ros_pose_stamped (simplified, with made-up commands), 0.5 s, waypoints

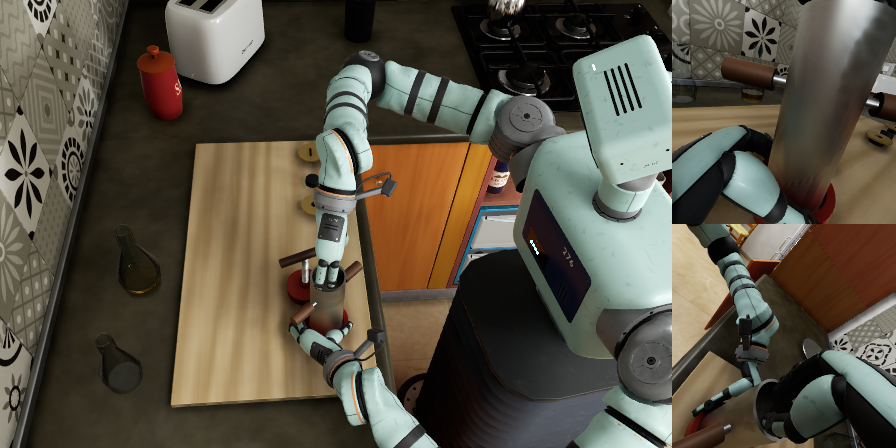R 460 -52 1094, 3 1 -100, 43 90 2, 19, tips 13 24 105, 18 55 106, 3 56 106. L 467 -49 947, -35 -76 -54, -91 42 -1, 71, tips 14 6 105, 18 -78 106, 4 -79 106. Base. Camera 595 449 1868, -17 -60 -78, -97 22 4
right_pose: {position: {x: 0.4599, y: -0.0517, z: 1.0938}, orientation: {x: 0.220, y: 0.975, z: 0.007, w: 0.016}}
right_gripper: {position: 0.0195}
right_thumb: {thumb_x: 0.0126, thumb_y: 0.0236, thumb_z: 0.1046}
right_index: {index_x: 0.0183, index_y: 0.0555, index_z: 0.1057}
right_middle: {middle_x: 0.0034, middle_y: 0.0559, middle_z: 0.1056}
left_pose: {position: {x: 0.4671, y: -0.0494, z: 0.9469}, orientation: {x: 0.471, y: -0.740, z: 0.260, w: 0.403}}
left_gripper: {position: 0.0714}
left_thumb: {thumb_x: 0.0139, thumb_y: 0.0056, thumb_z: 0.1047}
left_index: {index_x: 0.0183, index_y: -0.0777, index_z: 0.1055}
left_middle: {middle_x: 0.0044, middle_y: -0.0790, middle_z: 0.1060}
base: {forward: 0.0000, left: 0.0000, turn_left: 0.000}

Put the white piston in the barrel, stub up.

right_pose: {position: {x: 0.4608, y: -0.0526, z: 1.1132}, orientation: {x: 0.222, y: 0.975, z: 0.009, w: 0.013}}
right_gripper: {position: 0.0235}
right_thumb: {thumb_x: 0.0130, thumb_y: 0.0199, thumb_z: 0.1048}
right_index: {index_x: 0.0178, index_y: 0.0571, index_z: 0.1057}
right_middle: {middle_x: 0.0035, middle_y: 0.0576, middle_z: 0.1056}
left_pose: {position: {x: 0.4671, y: -0.0495, z: 0.9448}, orientation: {x: 0.472, y: -0.740, z: 0.258, w: 0.404}}
left_gripper: {position: 0.0563}
left_thumb: {thumb_x: 0.0139, thumb_y: -0.0354, thumb_z: 0.1037}
left_index: {index_x: 0.0163, index_y: -0.0484, index_z: 0.1024}
left_middle: {middle_x: 0.0035, middle_y: -0.0639, middle_z: 0.1043}
base: {forward: 0.0000, left: -0.0001, turn_left: 0.000}
